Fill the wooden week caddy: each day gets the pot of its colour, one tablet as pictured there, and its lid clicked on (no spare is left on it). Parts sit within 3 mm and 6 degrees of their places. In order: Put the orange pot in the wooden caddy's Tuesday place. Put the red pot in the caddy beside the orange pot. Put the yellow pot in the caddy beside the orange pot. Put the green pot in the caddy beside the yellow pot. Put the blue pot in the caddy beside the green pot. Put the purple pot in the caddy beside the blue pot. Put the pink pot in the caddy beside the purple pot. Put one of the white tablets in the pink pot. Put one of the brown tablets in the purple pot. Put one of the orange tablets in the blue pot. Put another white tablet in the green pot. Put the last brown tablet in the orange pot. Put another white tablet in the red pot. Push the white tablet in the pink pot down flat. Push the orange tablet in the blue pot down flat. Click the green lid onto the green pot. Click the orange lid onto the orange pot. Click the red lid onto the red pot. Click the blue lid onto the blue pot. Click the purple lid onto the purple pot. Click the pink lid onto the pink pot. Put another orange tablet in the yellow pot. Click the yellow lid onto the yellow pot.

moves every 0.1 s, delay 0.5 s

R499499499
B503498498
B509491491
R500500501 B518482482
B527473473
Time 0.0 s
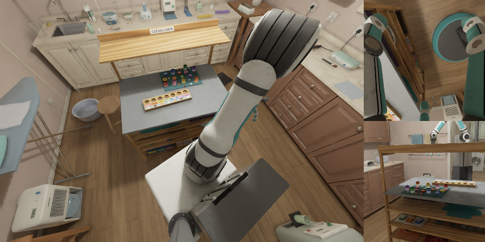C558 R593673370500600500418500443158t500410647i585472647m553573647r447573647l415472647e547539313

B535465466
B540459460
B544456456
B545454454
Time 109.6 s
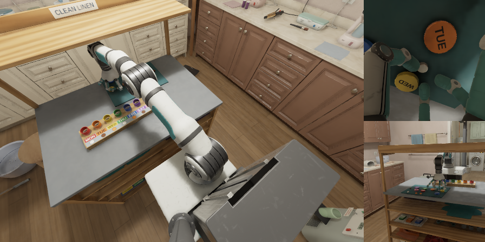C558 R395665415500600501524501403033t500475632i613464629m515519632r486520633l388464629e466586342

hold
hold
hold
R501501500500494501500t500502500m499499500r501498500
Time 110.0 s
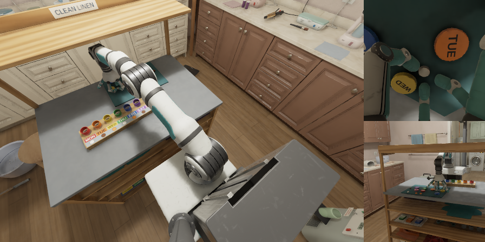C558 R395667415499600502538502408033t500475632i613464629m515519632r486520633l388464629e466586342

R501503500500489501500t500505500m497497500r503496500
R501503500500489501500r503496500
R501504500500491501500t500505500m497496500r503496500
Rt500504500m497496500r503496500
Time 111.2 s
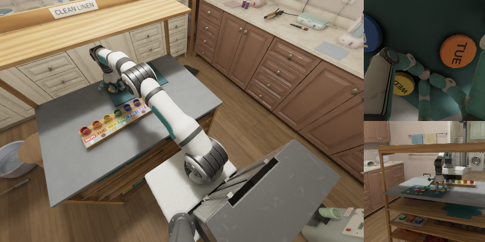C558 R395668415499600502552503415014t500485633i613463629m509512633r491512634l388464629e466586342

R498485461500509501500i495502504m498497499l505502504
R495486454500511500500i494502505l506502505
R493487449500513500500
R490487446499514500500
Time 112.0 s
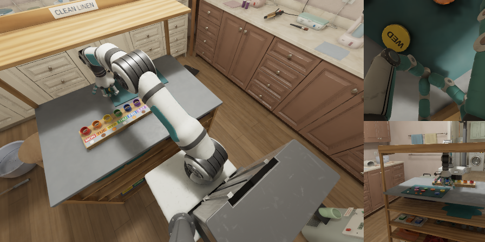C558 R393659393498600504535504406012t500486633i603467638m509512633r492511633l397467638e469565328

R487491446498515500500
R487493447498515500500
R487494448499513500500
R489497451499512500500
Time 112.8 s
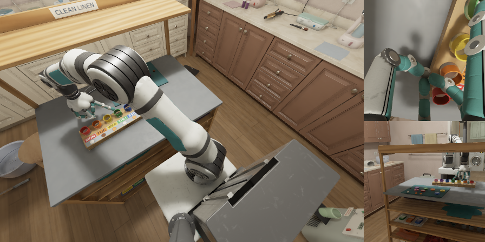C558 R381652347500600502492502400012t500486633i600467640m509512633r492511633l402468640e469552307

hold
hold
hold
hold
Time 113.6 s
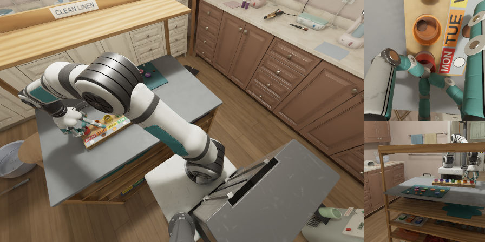C558 R377653330500600501479501402012t500486633i600467640m509512633r492511633l402468641e467552301

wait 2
R502502499t500502499i502499499m499498499r501499499
R502505499t500499500i501500500m500499500r500499500
R502505499m500501500r500501500
R501503499t500499500m501501500r499501500
Rt500498500i503499498m502503500r498503500l497499498
Rt500495500i506498495m503505500r496505500l491497494
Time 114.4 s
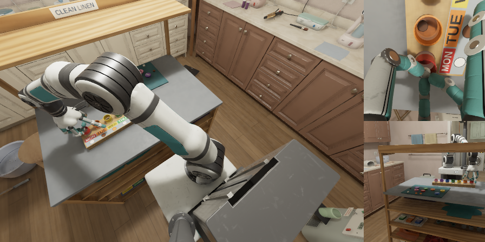C558 R377653331500600501479501402012t500486633i600467640m509512633r492511633l402468641e467552301

R502495500t500492500i505498496m505507500r495507500l489496492
R501493500500501500500t500492500i509497493r495507500l491497492
R495491497500505500500i509497493l494498495
R489491494500510500500i507498495
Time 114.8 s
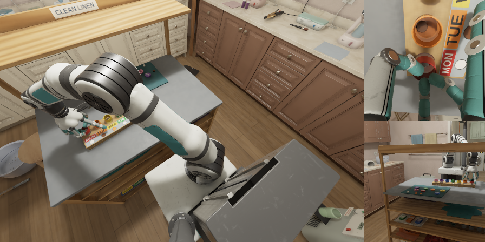C558 R377655330500600501479501402013t500485633i600468640m509512633r492511633l402468641e466552301

R484492491500513500500i504499496
R482492491500514500500i504499496l496499496
R483493491500513500500l497499497
R486494493500511501500i502499498
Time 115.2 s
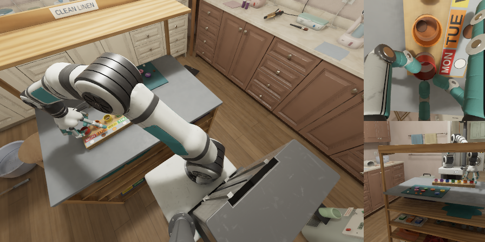C558 R377654330500600501478501403030t500477633i605466636m514519633r487518633l392465633e466552301

R493497495500507501500i502499498l497499497
hold
Ri504499496
hold
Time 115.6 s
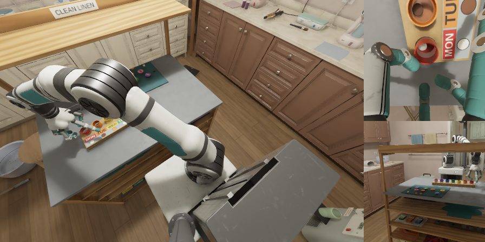C558 R369651327500600501460501408033t500475633i608465633m514520633r485520633l389464631e462556300

Ri504499497
Rt500493506i500501500m505506506r496506506l502501501
Rt500475514i491503506m516523515r484522515l510503508
Rt500450515i481506512m529540515r471539515l519506513
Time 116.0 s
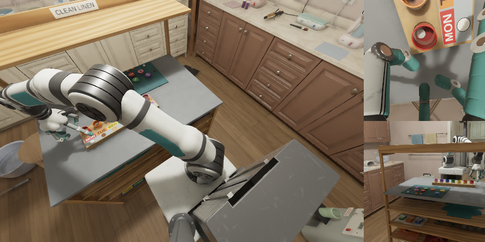C558 R366650325500600501452500412033t500475633i608465633m514520633r485520633l389464631e461557300

Rt500449508i479506512m530541508r470541508l520507511
Rt500464500i485505508m524532499r476532499l514505506
Rt500481497r487518496l507502502
hold
Rt500496499m502503499r498503499
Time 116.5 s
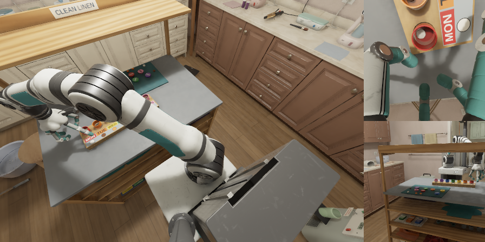C558 R366650325500600501452500412065t500459644i604466636m524533644r476533644l397466638e461557300

R501498500499501500500
R499497497498504501500
R497496494497509503500
R495495491497513504500
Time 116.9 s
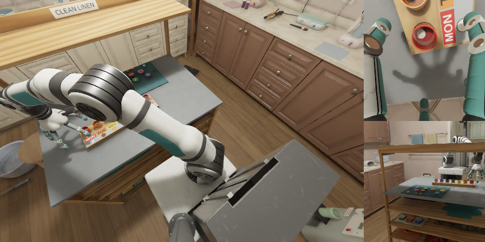C558 R366650325500600501452500412158t500412647i587472646m552571647r448571647l415472647e461557300

R494494489496515505500
R493494488494516505500
R493494489494516505500
R494496492495514504500
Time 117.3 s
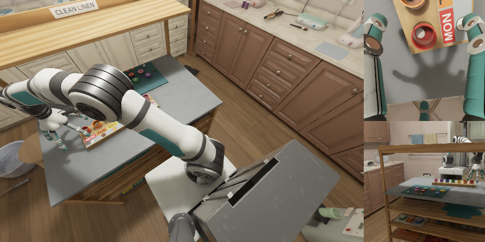C558 R366649324499600499449498414158t500410647i586472646m553573647r447573647l414472647e461557300

R496499493496510503500
R498508496497506501500
R500516499
R501521501
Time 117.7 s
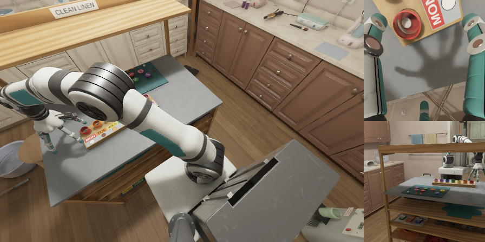C558 R362648320491599493431489428158t500410647i586472646m553573647r447573647l414472647e462555299

R501519501
R501513500500500501500
R502507499
R502502498
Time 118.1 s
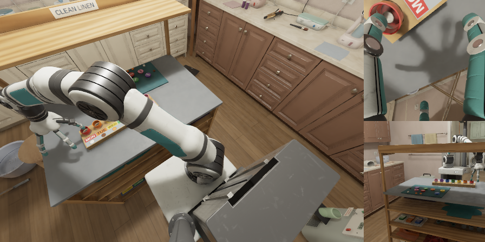C558 R360650317487599489423483439158t500410647i586472646m553573647r447573647l414472647e461556299

R503499497
R504499497
R504499497
R503497498
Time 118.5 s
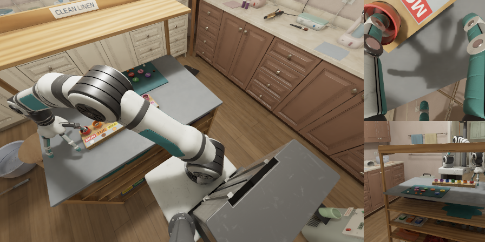C558 R360657318487599489423483439158t500410647i586472646m553573647r447573647l414472647e460558300

R502494499
R501488500
R500481501
R500476501
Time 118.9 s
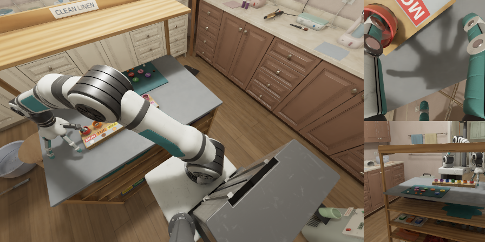C558 R361657317487599489423483439158t500410647i586472646m553573647r447573647l414472647e461557299

R501475503
R505480512501502499500
R509486523503505499500
R513491533505508499500
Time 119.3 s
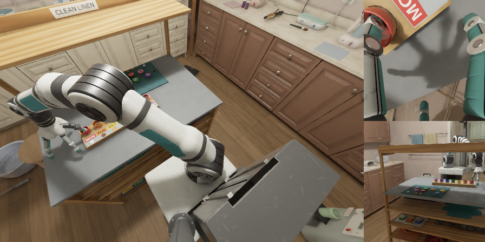C558 R361654316487599489423483439158t500410647i586472646m553573647r447573647l414472647e462556299

R516495540506509499500
R518499545507510499500
R519502547507511499500
R518504545507511500500
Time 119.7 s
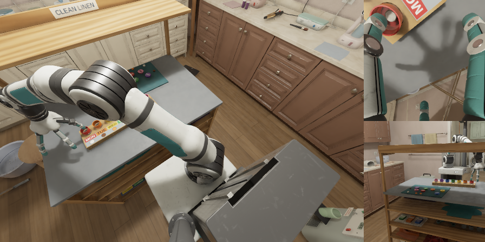C558 R362646320487599491421484440158t500410647i586472646m553573647r447573647l414472647e464554300

R517505542507510500500
R515505536506509500500
R512505528504507500500
R507510516
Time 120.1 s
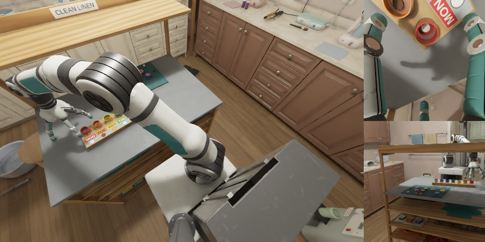C558 R368644338488599501414490450158t500410647i586472646m553573647r447573647l414472647e468552304

R503517506501501500500
R501520501
R501519500
R501514500
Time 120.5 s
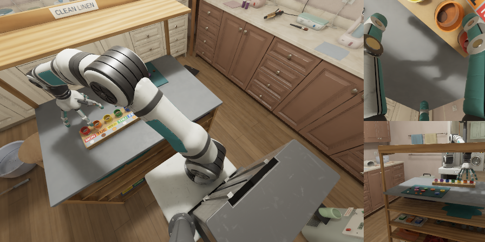C558 R374647355489599511407494463158t500410647i586472646m553573647r447573647l414472647e469552308

R501507499
R502502498
R503499496
R503499496
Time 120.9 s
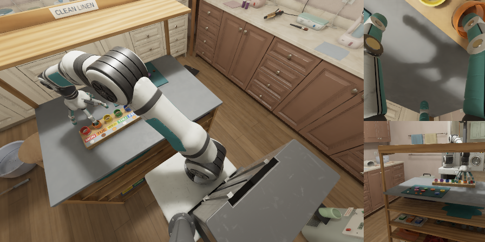C558 R375654358489599512407495464158t500410647i586472646m553573647r447573647l414472647e467554309

R503499496
hold
Ri499500501
hold
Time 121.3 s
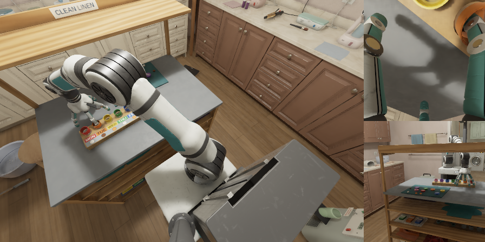C558 R375658357489599512407495464158t500410647i586472646m553573647r447573647l414472647e467555309

hold
hold
R501497499
R501494500i499500500
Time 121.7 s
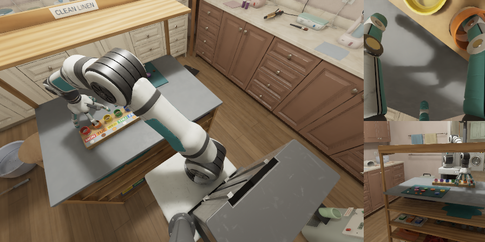C558 R376658356489599512407495464158t500410647i586472646m553573647r447573647l414472647e467554309

R501487500i499500500
R501481501
R501477501i501500500
R503477502
R509480504499504500500
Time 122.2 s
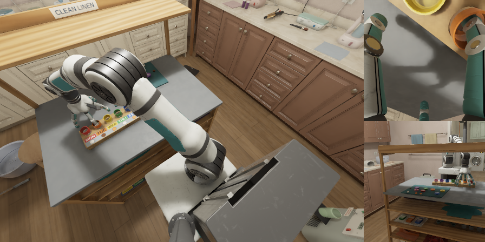C558 R376657356490599512407495464158t500410647i585472647m553573647r447573647l414472647e467554309

R518487507497508499500
R527494511496511499500
R532498513495513498500
R536502514495515498500
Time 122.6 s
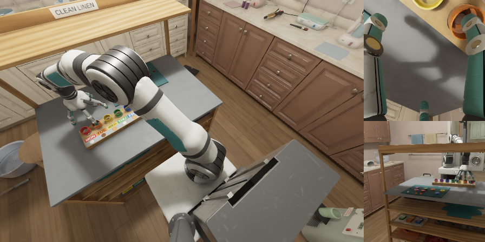C558 R376648357489599513407494464158t500410647i586472647m553573647r447573647l414472647e470552308

R537504514495516497500
R536506513495516497500
R534507513495515497500
R529508511496513497500
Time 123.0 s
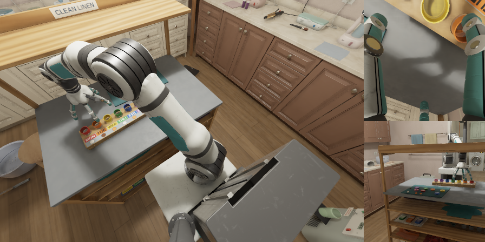C558 R386645361493599509402494479158t500410647i586472647m553573647r447573647l414472647e475548309

R523506508497510498500
R513503504
R506500502
R502499500500500499500
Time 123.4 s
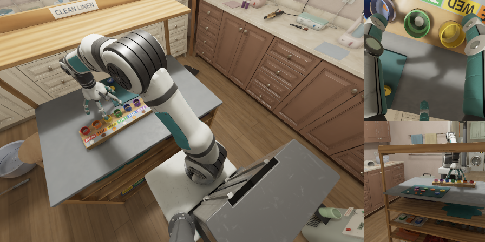C558 R401648366498600502400498502158t500410647i586472647m553573647r447573647l414472647e480546312

hold
R501499500500500500500
R502498501
R505497509503495502500
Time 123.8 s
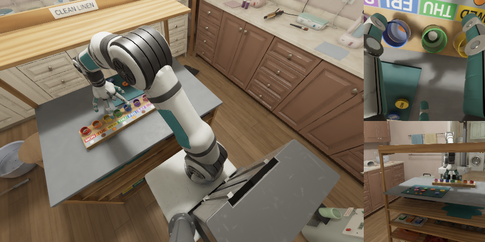C558 R407650369499600500401499511158t500410647i586472647m553573647r447573647l414472647e482546313

R508495519506490503500
R511494526507486503500
R513493529508485503500
R513495528508486503500
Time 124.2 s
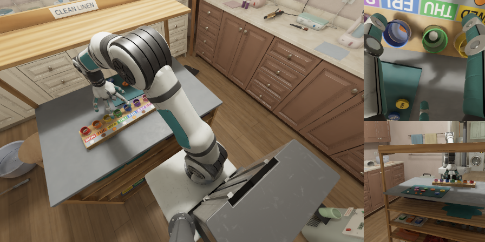C558 R407650369500600500401500512158t500410647i586472647m553573647r447573647l414472647e482546313

R511496523508488502500
R506503513505493501500
R502511502
R500516498
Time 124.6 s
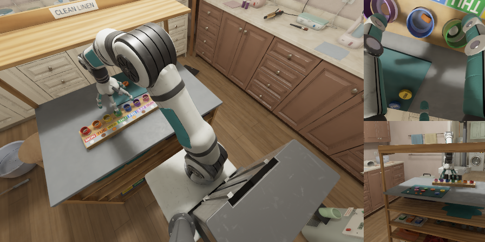C558 R410648379495600509400496493158t500410647i586472647m553573647r447573647l414472647e485544314

R500514498
R501510499
R502506500
R501503502
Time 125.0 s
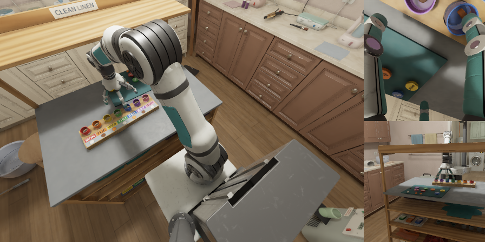C558 R413650385492599515402495481158t500410647i586472647m553573647r447573647l414472647e486544315

R499501505
R499500506i499500500
R499501506
R502503502
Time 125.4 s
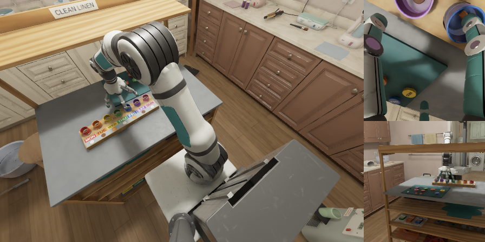C558 R413655385492599515402495482158t500410647i586472647m553573647r447573647l414472647e485545316

R504503499i499500500
R504505498
R502507498
R503507498
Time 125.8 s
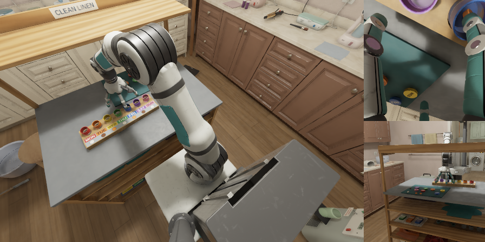C558 R412655387492599515402495482158t500410647i586472647m553573647r447573647l414472647e484546317

R504506497i499500500
R505505497
R504503497503500502500
R503501498i497503502
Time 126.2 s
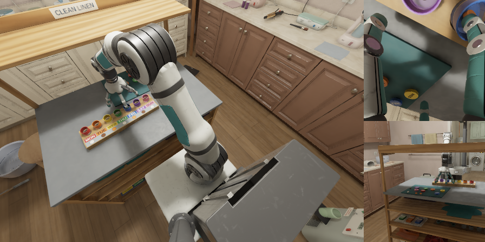C558 R412656387493599513402495482158t500410647i586472646m553573647r447573647l414472647e484547318

R502498499i495503503
R501491499
R500483500i495503503
R500477500
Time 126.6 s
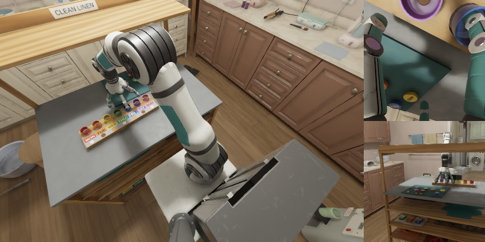C558 R413656386493599513402495481158t500410647i589470644m553573647r447573647l414472647e484546318

R503476501i501500500
R512480508500502500500i502499499
R522487516500504500500
R532494523500506500500i501499499
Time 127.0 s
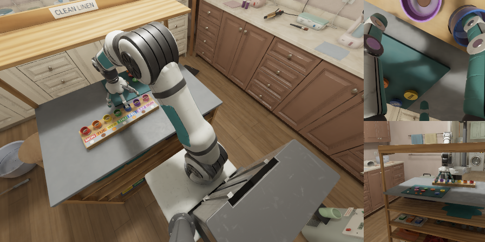C558 R414653386492599514402495481158t500410647i584473647m553573647r447573647l414472647e486545316

R538498527500507500500
R540501529500507500500
R539503528500506500500
R535505524501506500500
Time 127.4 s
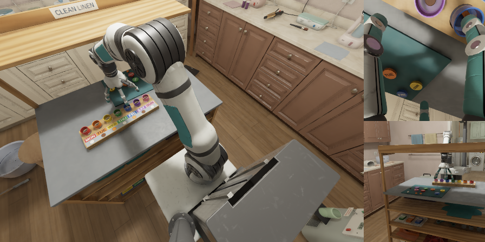C558 R418645390492599515401495484158t500410647i585473647m553573647r447573647l414472647e490542315

R528506520501505500500
R518509511
R508512504500501500500
R503514500
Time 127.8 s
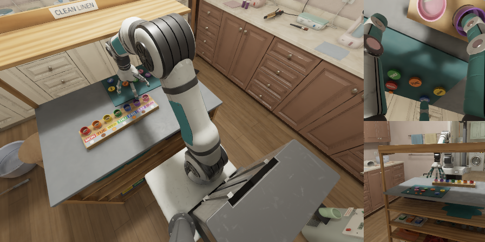C558 R434646401493599515400494494158t500410647i586472646m553573647r447573647l414472647e495542318

R502514500
R502511500
R501507500
R499503500
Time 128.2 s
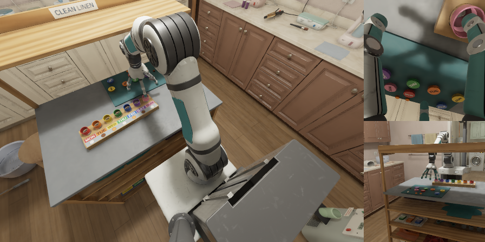C558 R442650407494599516400494498158t500410647i586472646m553573647r447573647l414472647e496543321

R496500501
R494500502
R495501502
R499503500i498500501
